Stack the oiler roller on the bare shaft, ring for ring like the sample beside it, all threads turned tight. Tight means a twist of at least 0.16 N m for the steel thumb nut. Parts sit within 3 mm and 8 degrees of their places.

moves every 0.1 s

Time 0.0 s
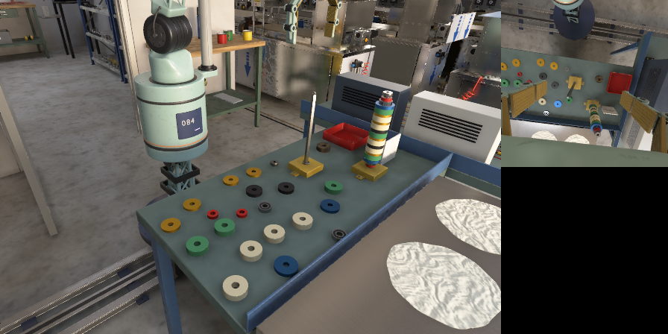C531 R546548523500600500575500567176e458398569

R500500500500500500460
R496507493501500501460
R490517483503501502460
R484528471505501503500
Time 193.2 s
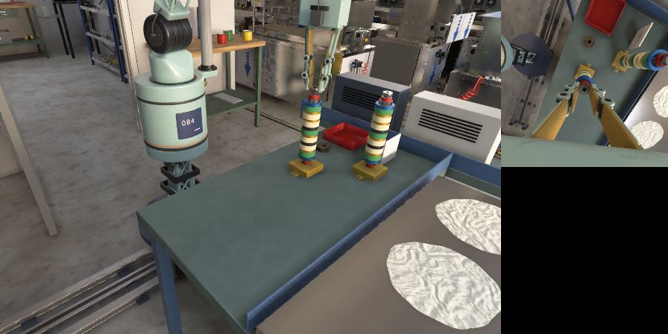C531 R548574498500600500581500441028e478409548

R501501500500543500500
R501501500500543500500
R501501500500543500500
R501501500500544499500
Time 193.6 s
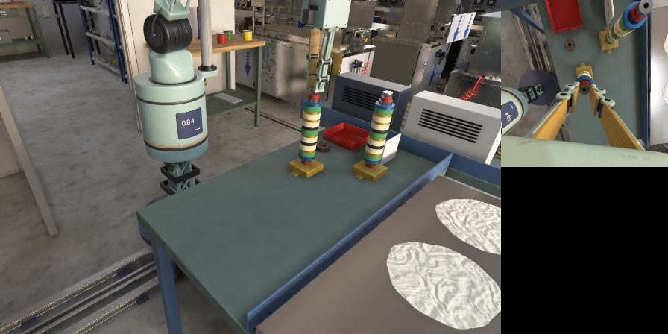C531 R548574498499600500531500405028e478409548

R501501500500544499500
R501501500500544499500
R501501500500544500500
R501500500500534500500
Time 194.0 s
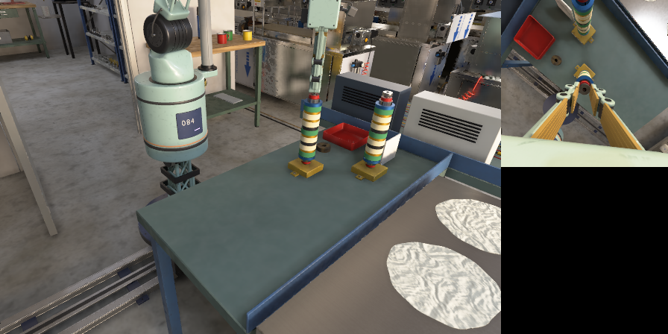C531 R548574498500600500470500405028e478409548

R501498500500517500500
R501497500
hold
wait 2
R500500500500500500500
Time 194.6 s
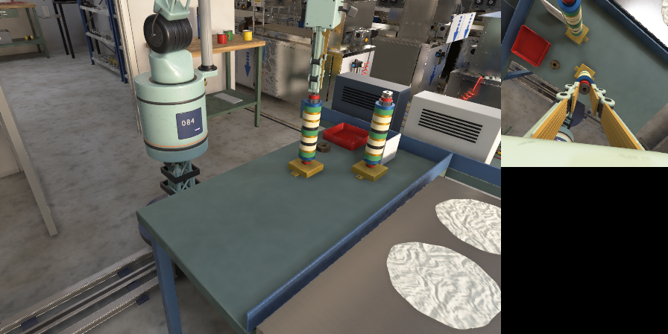C531 R548574498500600500462500407028e478409548

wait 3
R500500500500500500510
R500500500500500500509
hold
hold
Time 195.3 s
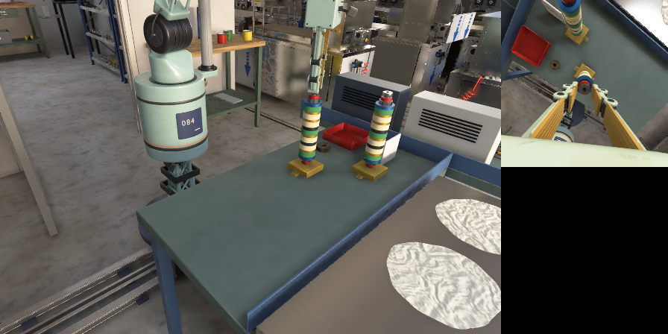C531 R548574498500600500462500407038e478409547

hold
hold
R500500500500494500500
R500499500500479500500
R501498500500465500500
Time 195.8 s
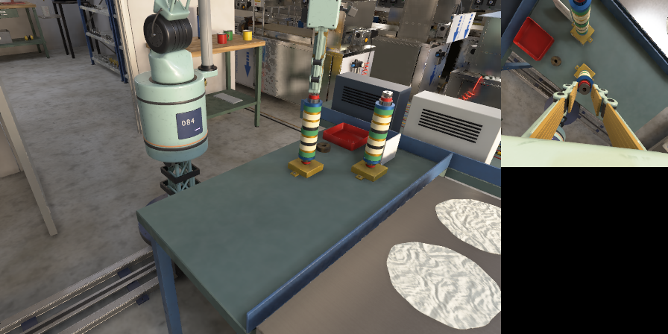C531 R548574498500600500480500402038e478409548

R501498500500458500500
R500499500500457500500
R500500500500457500500
R500500500500457500500
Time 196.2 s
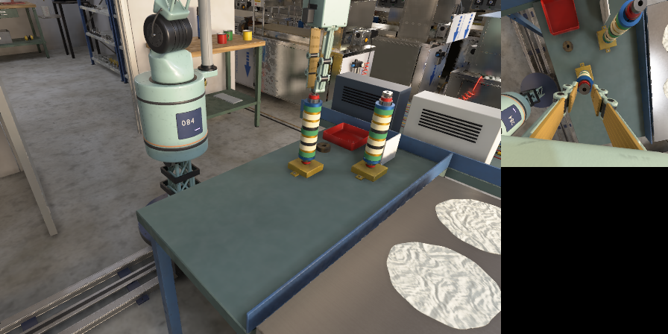C531 R549573498500600500541500409038e478409548

R500501500500457500500
R500501500500458500500
R500500500500457500500
R500500500500457500500
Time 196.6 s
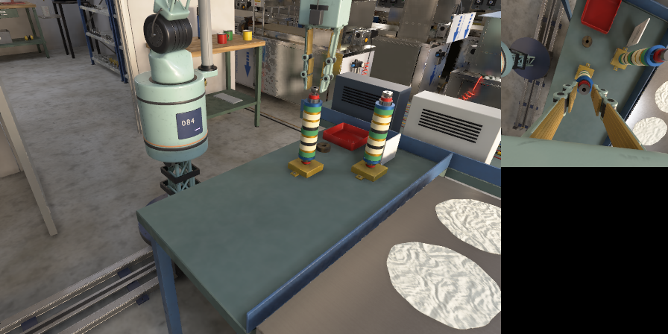C531 R549574498500600500586500449038e478409548

R500500500500457500500
R500500500500457500500
R500500500500457500500
R499500500500457500500
